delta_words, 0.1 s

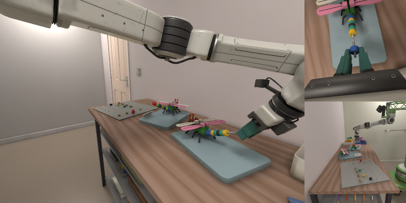R 289 200 395, -22 80 56, 93 0 37, 21. Base. Camera 325, 0 23 97, 100 1 0

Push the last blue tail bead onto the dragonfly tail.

R right 0 open 12 B500500500
